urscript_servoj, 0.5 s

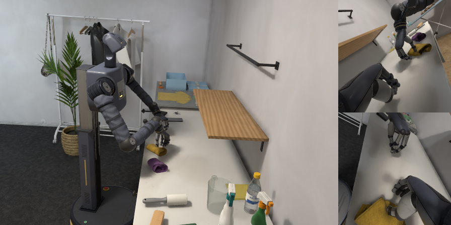R joints 35 17 -72 103 34 -68 7, 374 49 135, -4 -10 -99, 39 92 -11, 38, tips 15 20 124, 21 73 125, 4 73 125, -13 73 122, -28 75 109. L joints -33 64 -11 115 -54 15 93, 350 240 156, 26 -29 -92, -63 68 -39, 0, tips 10 -42 121, 21 -48 125, 4 -51 126, -13 -51 122, -27 -53 109. Torso joints 751. Base. Camera 683 -1699 1042, -14 93 -35, 98 17 6
servoj([0.6071, 0.3023, -1.2609, 1.8034, 0.6001, -1.1840, 0.1258]) # right
rq_move(154) # right
set_thumb([0.015, 0.020, 0.124]) # right
set_index([0.021, 0.073, 0.125]) # right
set_middle([0.004, 0.073, 0.125]) # right
set_ring([-0.013, 0.073, 0.122]) # right
set_little([-0.028, 0.075, 0.109]) # right
servoj([-0.5749, 1.1226, -0.1935, 1.9991, -0.9364, 0.2648, 1.6181]) # left
rq_move(255) # left
set_thumb([0.010, -0.042, 0.121]) # left
set_index([0.021, -0.048, 0.125]) # left
set_middle([0.004, -0.051, 0.126]) # left
set_ring([-0.013, -0.051, 0.122]) # left
set_little([-0.027, -0.053, 0.109]) # left
set_torso([0.751])
set_base([0.000, 0.000, 0.0000])

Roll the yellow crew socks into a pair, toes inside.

servoj([0.4779, 0.4301, -1.2052, 1.8754, 0.5501, -0.8344, 0.0553]) # right
rq_move(125) # right
set_thumb([0.015, 0.014, 0.124]) # right
set_index([0.021, 0.077, 0.125]) # right
set_middle([0.004, 0.077, 0.125]) # right
set_ring([-0.012, 0.078, 0.122]) # right
set_little([-0.028, 0.079, 0.109]) # right
servoj([-0.5692, 1.1211, -0.1983, 1.9987, -0.9374, 0.2662, 1.6191]) # left
set_thumb([0.009, -0.043, 0.120]) # left
set_index([0.021, -0.047, 0.124]) # left
set_middle([0.004, -0.050, 0.125]) # left
set_base([0.000, 0.000, 0.0001])
